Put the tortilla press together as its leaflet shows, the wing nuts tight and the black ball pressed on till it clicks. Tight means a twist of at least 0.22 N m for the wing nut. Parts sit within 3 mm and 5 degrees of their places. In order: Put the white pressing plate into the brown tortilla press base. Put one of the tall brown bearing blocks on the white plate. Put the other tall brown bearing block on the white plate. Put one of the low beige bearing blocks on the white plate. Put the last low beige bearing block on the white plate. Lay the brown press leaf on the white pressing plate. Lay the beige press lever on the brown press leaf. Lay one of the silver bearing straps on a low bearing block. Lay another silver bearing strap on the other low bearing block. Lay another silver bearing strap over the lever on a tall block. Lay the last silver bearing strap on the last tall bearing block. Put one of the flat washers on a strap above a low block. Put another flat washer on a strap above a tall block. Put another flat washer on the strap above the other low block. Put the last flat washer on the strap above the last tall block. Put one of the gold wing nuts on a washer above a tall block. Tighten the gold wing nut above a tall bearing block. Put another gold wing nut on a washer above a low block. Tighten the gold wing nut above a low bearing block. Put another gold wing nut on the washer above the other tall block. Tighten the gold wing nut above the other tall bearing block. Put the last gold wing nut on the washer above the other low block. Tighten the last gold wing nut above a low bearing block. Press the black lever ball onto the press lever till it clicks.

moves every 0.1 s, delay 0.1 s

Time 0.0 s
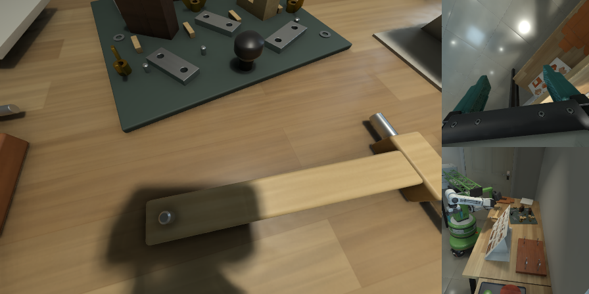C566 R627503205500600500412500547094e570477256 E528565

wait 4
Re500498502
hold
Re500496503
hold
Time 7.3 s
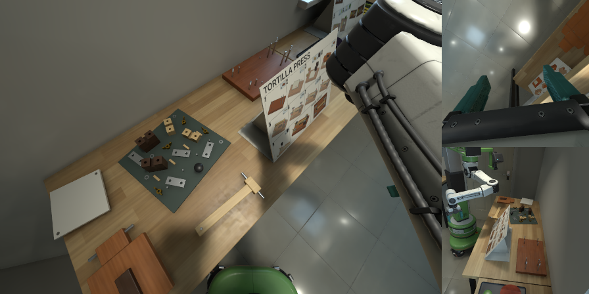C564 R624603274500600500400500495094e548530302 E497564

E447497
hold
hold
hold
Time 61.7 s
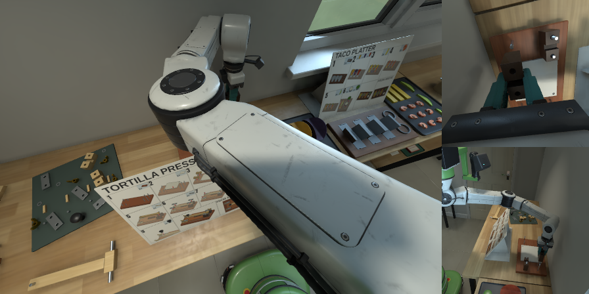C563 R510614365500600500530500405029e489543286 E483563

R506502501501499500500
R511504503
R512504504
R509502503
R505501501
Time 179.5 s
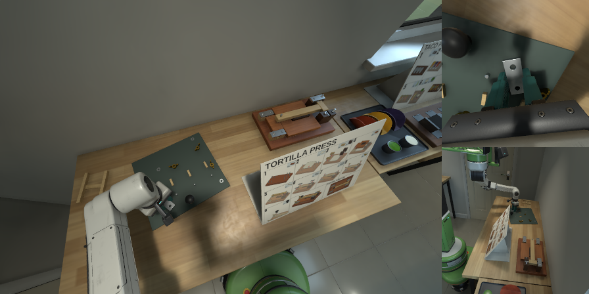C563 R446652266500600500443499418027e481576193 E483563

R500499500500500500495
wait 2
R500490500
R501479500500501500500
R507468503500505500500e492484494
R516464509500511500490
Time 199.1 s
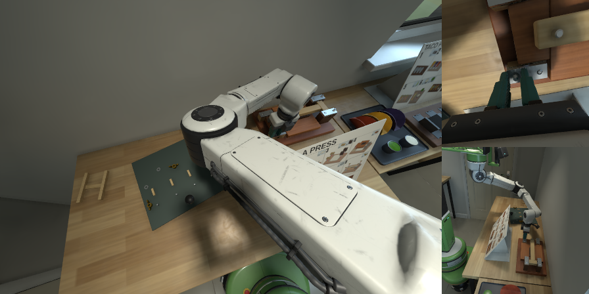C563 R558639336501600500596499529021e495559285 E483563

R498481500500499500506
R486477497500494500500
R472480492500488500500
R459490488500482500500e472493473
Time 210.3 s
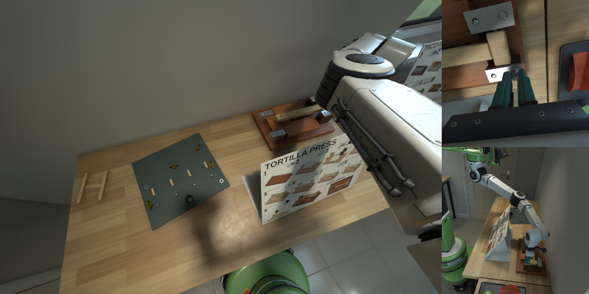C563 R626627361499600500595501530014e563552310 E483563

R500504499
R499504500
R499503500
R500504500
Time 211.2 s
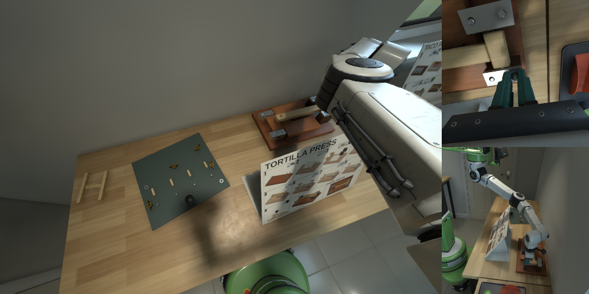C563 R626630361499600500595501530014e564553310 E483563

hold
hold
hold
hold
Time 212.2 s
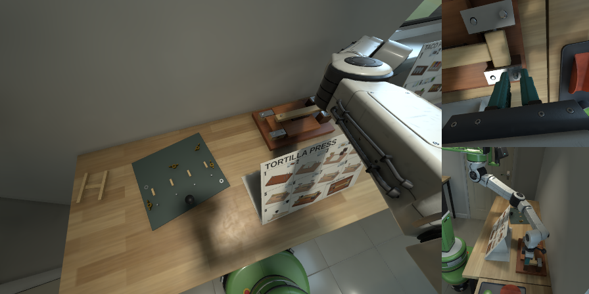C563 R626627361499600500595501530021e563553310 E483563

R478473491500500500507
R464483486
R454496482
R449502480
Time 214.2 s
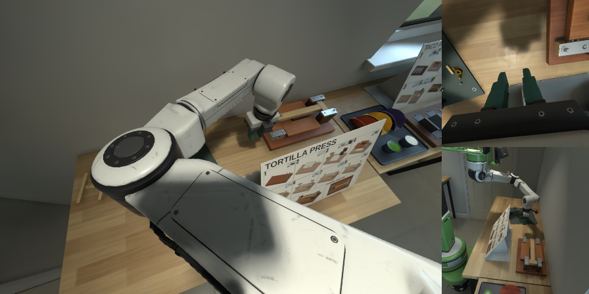C563 R529623322500600500594500535028e475549265 E483563

R449502480499488500500
R450502480500486500500
R450501480500484500500
R449501480500482500500
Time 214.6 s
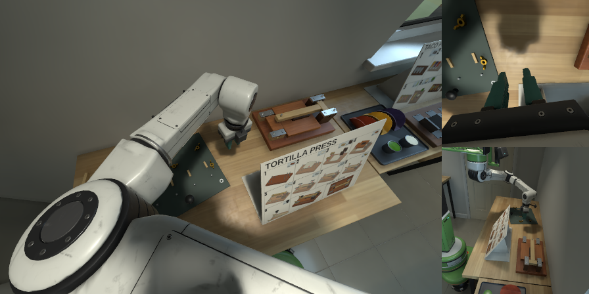C563 R508623314500600500586500552028e467548247 E483563

R449502480500481500500
R450502480500481500500e495497466
R449502480500480501500e496495468
R449502480500480501500e498497470
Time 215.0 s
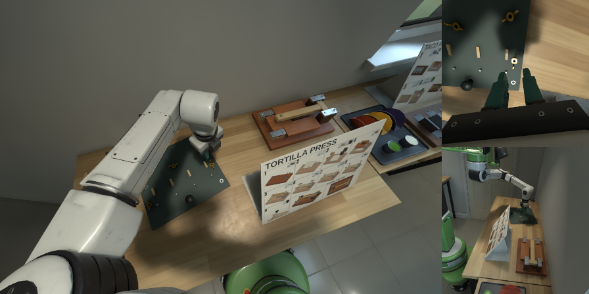C563 R486624306500600500568500573028e464547230 E483563

R449502480500480500500e499499473
R450501480500481500500
R449501480500481500500
R449502480500480500500
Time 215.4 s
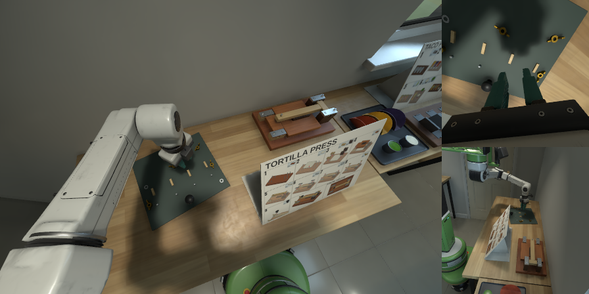C563 R465625297500600500544500590028e463546218 E483563

R450503480500480500500
R450502480500481501500e501499490
R449502480500481501500e500498495
R449503480500481500500e501501497
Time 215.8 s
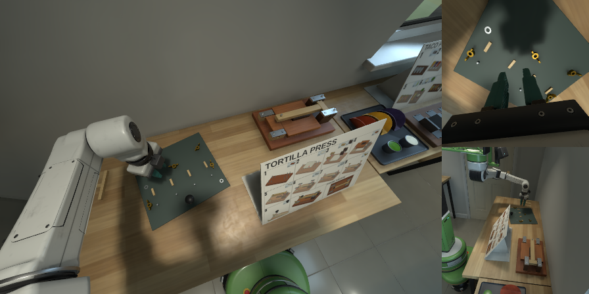C563 R443626289500600500517500599028e464547212 E483563

R453508481500481500500e501505501
R463520485500485501500
R476533491500491501500
R488536496500496501500
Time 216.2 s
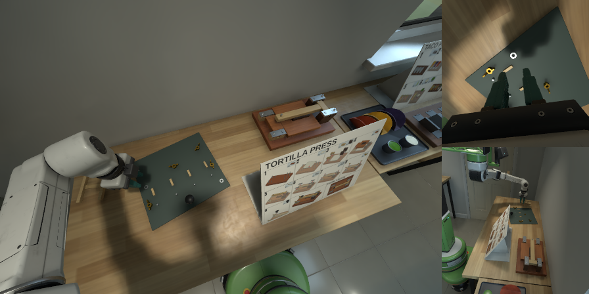C563 R425632282501600500493500600028e465549212 E483563

R497532499
R501524500
R501516500500500500500
R500508500
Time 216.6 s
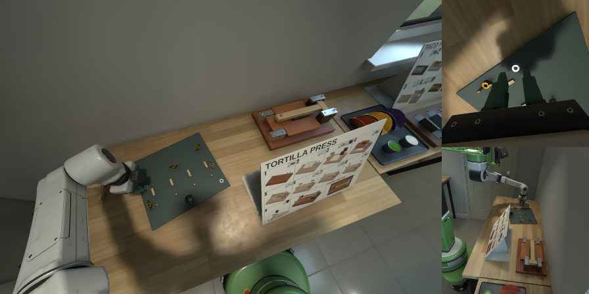C563 R423644281500600500491500600028e467557216 E483563

hold
hold
hold
R500508500
R501517501
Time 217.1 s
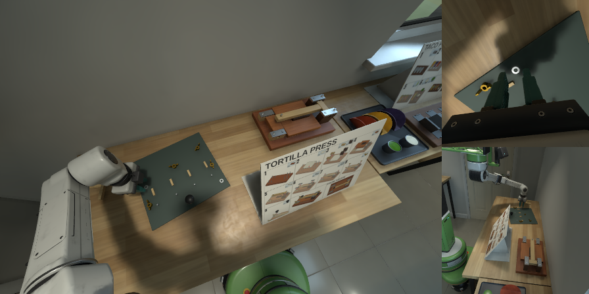C563 R423645281500600500490500600028e467559217 E483563

R501519501
R500514501500500501500
R500508499e501501503
hold
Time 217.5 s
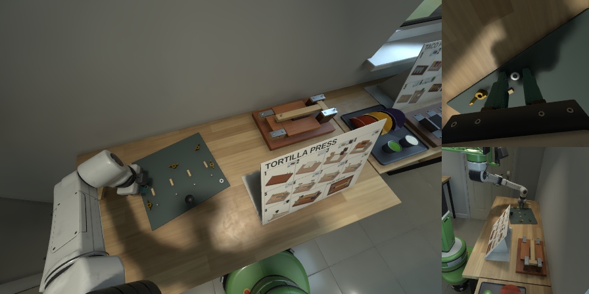C563 R423652281500600500490500600028e469562219 E483563

hold
R500500500500500500483
hold
hold
hold
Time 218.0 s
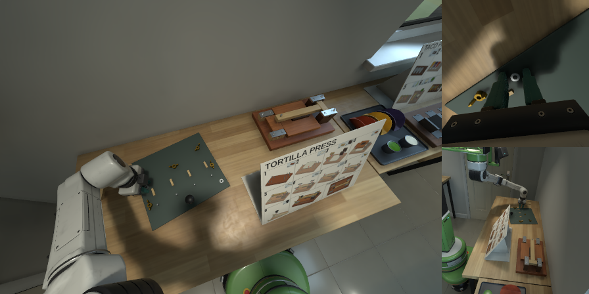C563 R423653281500600500490500600028e468562220 E483563

hold
hold
hold
hold
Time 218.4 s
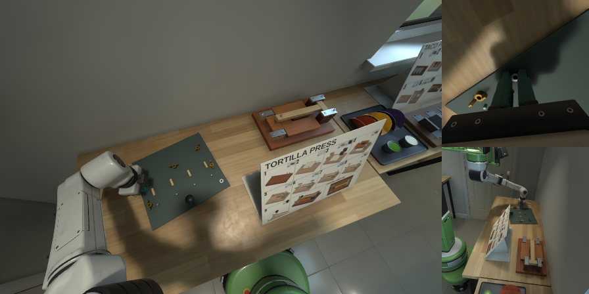C563 R423653281500600500490500600014e468562220 E483563

R500500500500500500496
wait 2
R500492500
R501483502
R505474508
R511472517
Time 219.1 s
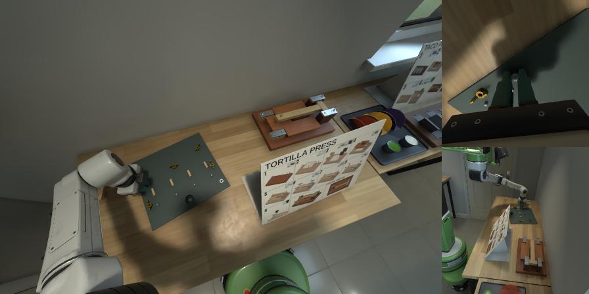C563 R423650282500600500490500600014e468561219 E483563

R517478529
R523487538e497492523
R525493541
R524493538
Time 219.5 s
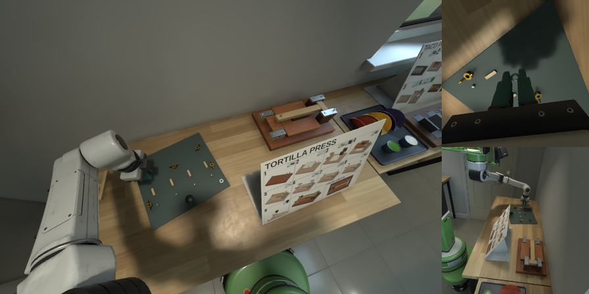C563 R430641293500600500490500600014e466556223 E483563

R520494532
R516495526
R511497518
R507498512
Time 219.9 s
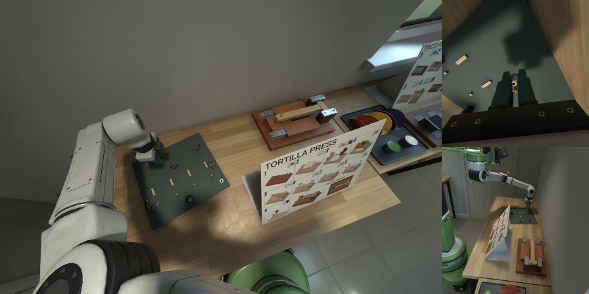C563 R439639306500600500490500600014e467555233 E483563

R503499506
R501499502
hold
hold
B500498500
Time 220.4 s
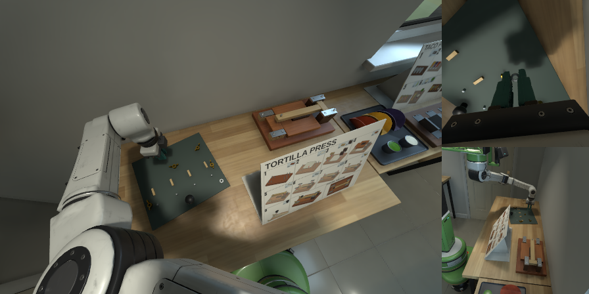C563 R440638310500600500490500600014e467555235 E483563

B498491500
B495481500
B493471500
B491462500
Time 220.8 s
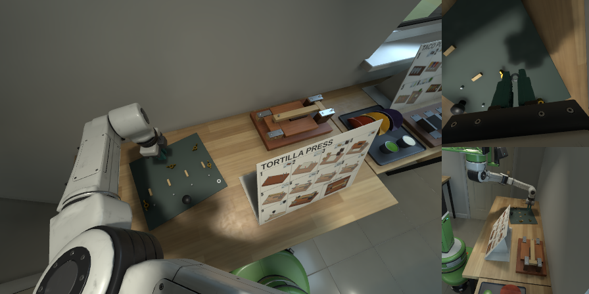C563 R441638310500600500490500600014e467555235 E483563

B489455500
B488450500
B487446500
B487444500
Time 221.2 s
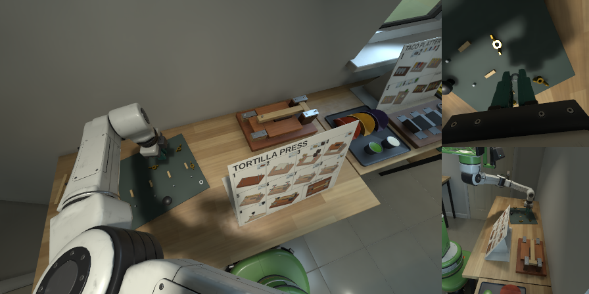C563 R440638310500600500490500600014e467555235 E483563

B487445500
B488449500
B489454500
R500500500 B490460500
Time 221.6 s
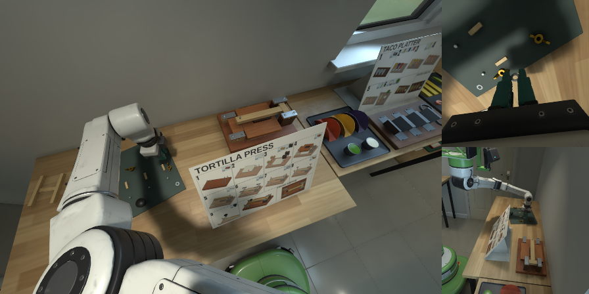C563 R440638310500600500490500600014e467555235 E483563

B492468500
B495478500
B498488500
hold
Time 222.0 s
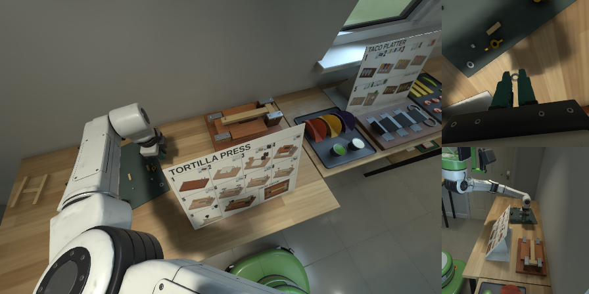C563 R440638310500600500490500600014e467555235 E483563

hold
R500498500
R500491500
R502483502500500500490
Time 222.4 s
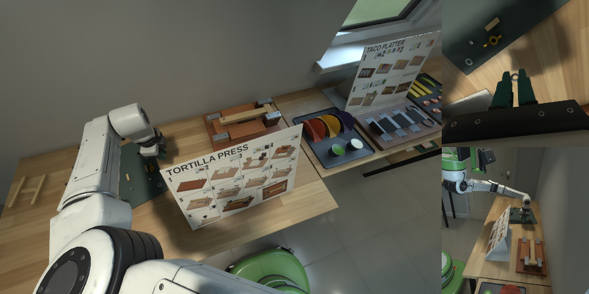C563 R441638310500600500490500600014e467555235 E483563

R510479510
R521482521
R530489532
R535496537e506497531
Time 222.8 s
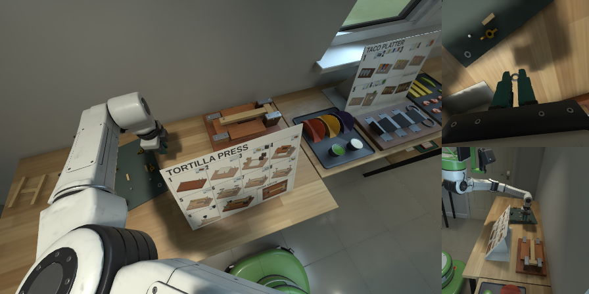C563 R445631314500600500490500600014e466552237 E483563

R537499539500499500500
R537500540500498500500
R537500540500497500500
R537500539500496500500
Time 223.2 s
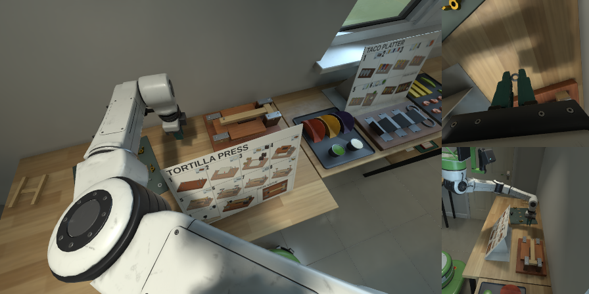C563 R460630330500600500489500599014e470552251 E483563

R537499539501494500500e517500538
R537500539501492500500e519498538
R536500538500492500500
R533500535500492500500
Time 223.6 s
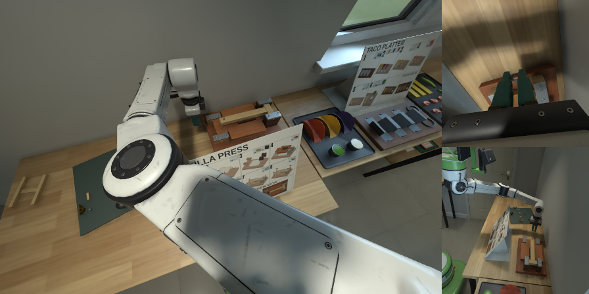C563 R475630347500600500481500598014e477552267 E483563

R528501529501493500500
R521504522501495500500
R511508512
R504510504500499500500
